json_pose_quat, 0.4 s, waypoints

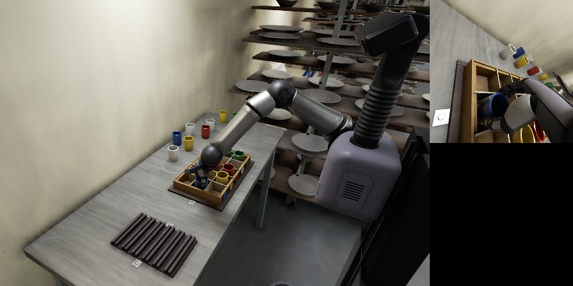R 538 18 64, -1 -1 -100, 71 -70 0, 42, tips 12 11 104, 20 66 105, 5 66 105, -8 37 47. Base. Camera 145 703 696, 38 -77 -50, -89 -46 4
{"arm": {"position": [0.538, 0.018, 0.064], "rotation": [0.003, 0.922, 0.386, -0.006], "gripper": 0.042, "thumb": [0.012, 0.011, 0.104], "index": [0.020, 0.066, 0.105], "middle": [0.005, 0.066, 0.105], "ring": [-0.008, 0.037, 0.047]}, "base": [0.000, 0.000, 0.000]}

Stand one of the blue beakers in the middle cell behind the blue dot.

{"arm": {"position": [0.538, 0.017, 0.064], "rotation": [0.000, 0.922, 0.386, 0.000], "gripper": 0.045, "thumb": [0.013, 0.009, 0.104], "index": [0.020, 0.068, 0.105], "middle": [0.005, 0.069, 0.106], "ring": [-0.008, 0.036, 0.047]}}
